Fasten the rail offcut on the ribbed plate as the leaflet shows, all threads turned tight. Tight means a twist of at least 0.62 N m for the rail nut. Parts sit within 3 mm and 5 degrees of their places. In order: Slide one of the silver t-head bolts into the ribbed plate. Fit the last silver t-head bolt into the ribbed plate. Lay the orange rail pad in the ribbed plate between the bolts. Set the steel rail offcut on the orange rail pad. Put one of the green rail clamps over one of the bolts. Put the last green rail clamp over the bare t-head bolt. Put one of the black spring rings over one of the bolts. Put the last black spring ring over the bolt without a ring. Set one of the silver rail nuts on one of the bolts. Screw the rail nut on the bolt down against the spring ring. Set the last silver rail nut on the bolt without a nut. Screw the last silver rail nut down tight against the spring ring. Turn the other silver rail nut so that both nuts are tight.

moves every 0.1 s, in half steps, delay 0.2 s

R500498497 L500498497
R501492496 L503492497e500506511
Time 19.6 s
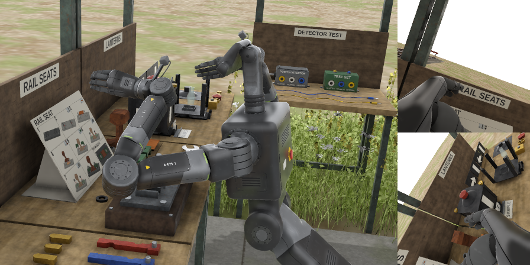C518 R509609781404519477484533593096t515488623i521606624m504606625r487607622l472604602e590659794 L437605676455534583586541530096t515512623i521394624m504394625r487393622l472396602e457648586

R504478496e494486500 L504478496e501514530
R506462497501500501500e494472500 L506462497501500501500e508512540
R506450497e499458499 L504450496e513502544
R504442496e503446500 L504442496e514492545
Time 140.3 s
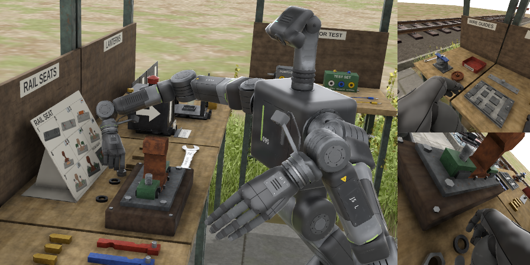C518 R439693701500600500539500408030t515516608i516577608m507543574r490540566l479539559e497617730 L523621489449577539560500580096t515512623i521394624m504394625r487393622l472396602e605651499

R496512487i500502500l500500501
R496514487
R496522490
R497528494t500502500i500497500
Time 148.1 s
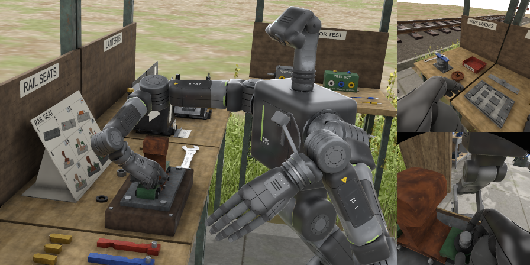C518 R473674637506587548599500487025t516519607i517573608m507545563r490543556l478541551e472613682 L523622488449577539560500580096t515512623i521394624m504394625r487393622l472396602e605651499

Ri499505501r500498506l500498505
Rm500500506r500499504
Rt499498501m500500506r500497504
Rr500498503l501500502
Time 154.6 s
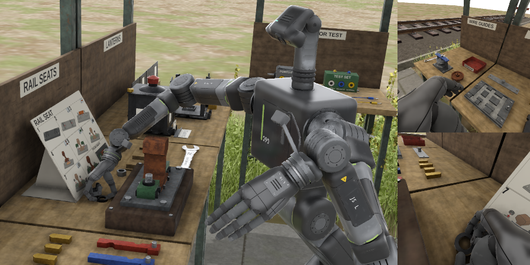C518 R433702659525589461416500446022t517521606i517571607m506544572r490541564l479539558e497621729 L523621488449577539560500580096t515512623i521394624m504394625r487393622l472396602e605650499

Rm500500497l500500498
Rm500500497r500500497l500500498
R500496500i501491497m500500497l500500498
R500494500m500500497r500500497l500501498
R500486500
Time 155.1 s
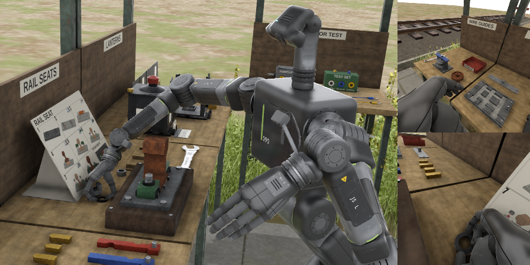C518 R434702659525589461416500446021t517521607i517571608m506544568r491540560l479540555e497621729 L523621488449577539560500580096t515512623i521394624m504394625r487393622l472396602e605650499

R501476499m500500497r499501498l500501498
R503460500
R506446503
R513428507m500501499r500501499l500501499e520464523
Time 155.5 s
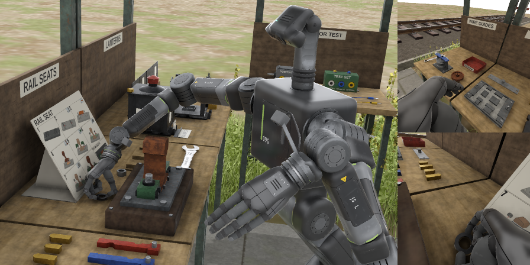C518 R433700659525589461416500446021t517521607i517571608m506544565r490541558l479541553e497620730 L523621489449577539560500580096t515512623i521394624m504394625r487393622l472396602e605650499

R521418510
R532410513
R547410519r500501499l500500499
R558418524
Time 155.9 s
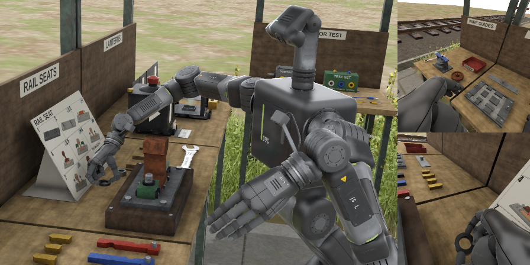C518 R436685660524589461416499446022t517521607i517571608m506545563r490542557l478542552e502613735 L523621488449577539560500580096t515512623i521394624m504394625r487393622l472396602e605650499

R571428529
R582444534
R588458537
R592474538e599504534
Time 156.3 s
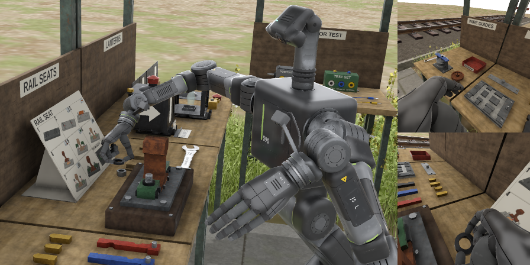C518 R450667666524589461415499447022t517521607i517571608m506545563r490542556l478542551e521608746 L523621489449577539560500580096t515512623i521394624m504394625r487393622l472396602e605650499

R593490537
R583502533
R568508529
R548510520
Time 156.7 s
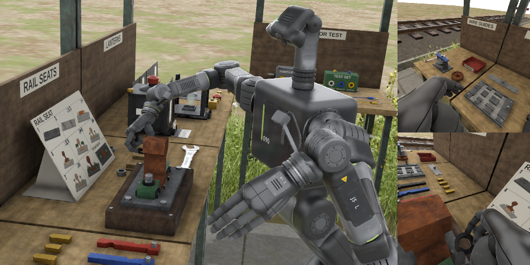C518 R470663674524589461415499447022t517521607i517571608m506545563r490542556l478542551e542609752 L523621489449577539560500580096t515512623i521394624m504394625r487393622l472396602e605650499

R528510511
R511506506
hold
hold
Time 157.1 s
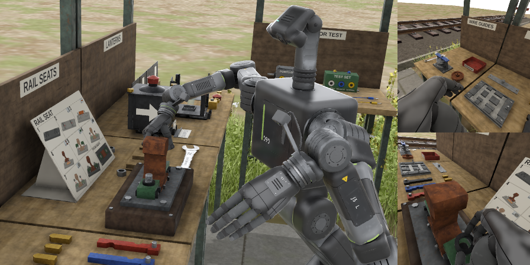C518 R479664678524589460416499447022t517521607i517571608m506545563r490542556l478542551e550608753 L523621489449577539560500580096t515512623i521394624m504394625r487393622l472396602e605650499

hold
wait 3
R496500499
hold
hold
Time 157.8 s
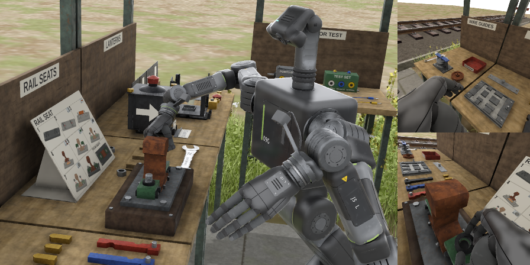C518 R479665678525589461416499446022t517521607i517571608m506545563r490542556l478542551e550608753 L523621489449577539560500580096t515512623i521394624m504394625r487393622l472396602e605650499

hold
hold
R497500500500500497500
R497502500
R496504499500500497500
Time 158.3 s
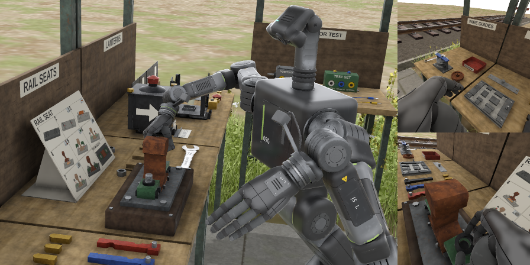C518 R479665678525588461416500446022t517521607i517571608m506545563r490542556l478542551e550608753 L523621489449577539560500580096t515512623i521394624m504394625r487393622l472396602e605650499

R497510497500500497500
R499518499
R499524499
R497528500
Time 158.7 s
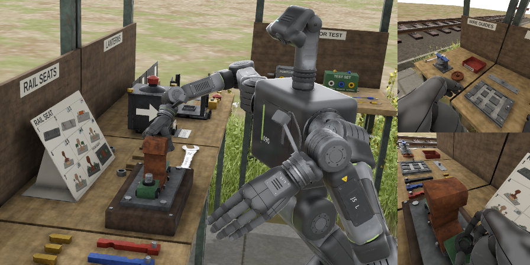C518 R479667678527588460416501446022t517521607i517571608m506545563r490542556l478542551e548608753 L523621489449577539560500580096t515512623i521394624m504394625r487393622l472396602e605650499

R497528500
R499524499
R499516499e497506500
R499510499t500506498i501493498e500510500
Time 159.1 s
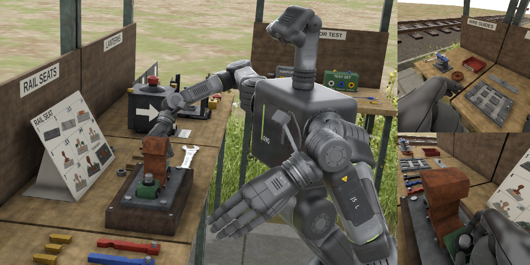C518 R479673678527588460416501446022t517521607i517571608m506545563r490542556l478542551e546608753 L523621489449577539560500580096t515512623i521394624m504394625r487393622l472396602e605650499

R499506499t500502499i500498499e501502501
Rt500499500i500501500e501498501
Rt500498500
R497500500t500497500i500502500
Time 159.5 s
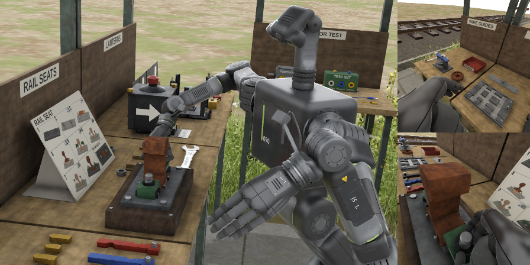C518 R479675678526588460416501446022t517521607i517572608m506545563r490542556l478542551e546609753 L523621489449577539560500580096t515512623i521394624m504394625r487393622l472396602e605650499

Rt498497500i499503500
Rt498494502i499507500m500500502r500499501l500499501
Rt499495502i499508502m500499506r500497503
Rm500500506r500498506l501498505
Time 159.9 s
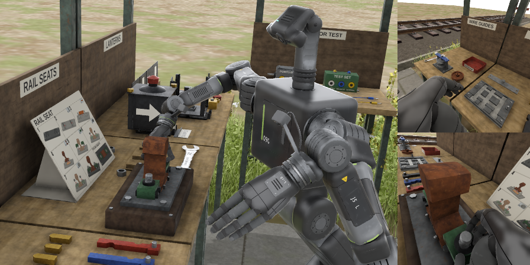C518 R479675678526588460416501446028t516517607i516575607m506545563r490542556l478541551e546609753 L523621489449577539560500580096t515512623i521394624m504394625r487393622l472396602e605650499

Rt499496502m500500506l501499504
Rm500500505
Ri499501501m500499504r500500502l501499503
Rm500499503r500500502
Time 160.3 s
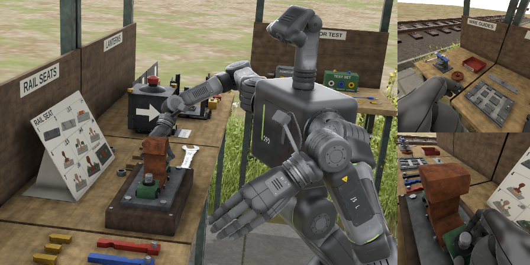C518 R478674678526588460416501446033t516514608i516580609m506544571r490540562l478540555e546609753 L523621489449577539560500580096t515512623i521394624m504394625r487393622l472396602e605650499

Rr500500502l501499503
Rm500500501r500500502l500500502
R500504500r500500502
R500498503
R497490506
R491474514l500500501
